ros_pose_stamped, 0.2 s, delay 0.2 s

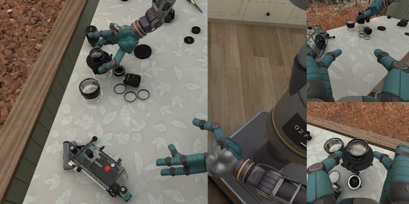R 571 -900 871, 79 -31 -52, -36 -93 0, 115, tips 0 -73 232, 37 148 220, 0 70 234, -37 148 220. L 530 -293 903, 14 -93 -33, -99 -15 0, 125, tips 0 78 232, 37 -165 206, 0 -76 235, -37 -165 206. Camera 877 -60 1803, -32 -42 -85, -79 62 -1
right_pose: {position: {x: 0.5709, y: -0.8998, z: 0.8710}, orientation: {x: 0.858, y: -0.161, z: 0.480, w: 0.090}}
right_gripper: {position: 0.1148}
right_thumb: {thumb_x: 0.0000, thumb_y: -0.0732, thumb_z: 0.2316}
right_index: {index_x: 0.0368, index_y: 0.1476, index_z: 0.2203}
right_middle: {middle_x: 0.0000, middle_y: 0.0700, middle_z: 0.2344}
right_ring: {ring_x: -0.0368, ring_y: 0.1476, ring_z: 0.2203}
left_pose: {position: {x: 0.5297, y: -0.2935, z: 0.9034}, orientation: {x: 0.618, y: -0.532, z: 0.439, w: 0.376}}
left_gripper: {position: 0.1253}
left_thumb: {thumb_x: 0.0000, thumb_y: 0.0781, thumb_z: 0.2320}
left_index: {index_x: 0.0368, index_y: -0.1645, index_z: 0.2062}
left_middle: {middle_x: 0.0000, middle_y: -0.0755, middle_z: 0.2346}
left_ring: {ring_x: -0.0368, ring_y: -0.1645, ring_z: 0.2062}

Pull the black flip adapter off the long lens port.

right_pose: {position: {x: 0.5714, y: -0.8819, z: 0.9426}, orientation: {x: 0.858, y: -0.157, z: 0.481, w: 0.087}}
right_gripper: {position: 0.1001}
right_thumb: {thumb_x: 0.0000, thumb_y: -0.0395, thumb_z: 0.2277}
right_index: {index_x: 0.0369, index_y: 0.1433, index_z: 0.2230}
right_middle: {middle_x: 0.0000, middle_y: 0.0201, middle_z: 0.2255}
right_ring: {ring_x: -0.0369, ring_y: 0.1433, ring_z: 0.2230}
left_pose: {position: {x: 0.5293, y: -0.2925, z: 0.9041}, orientation: {x: 0.618, y: -0.532, z: 0.440, w: 0.376}}
left_gripper: {position: 0.1248}
left_thumb: {thumb_x: 0.0000, thumb_y: 0.0777, thumb_z: 0.2321}
left_index: {index_x: 0.0369, index_y: -0.1648, index_z: 0.2066}
left_middle: {middle_x: 0.0000, middle_y: -0.0750, middle_z: 0.2352}
left_ring: {ring_x: -0.0369, ring_y: -0.1648, ring_z: 0.2066}
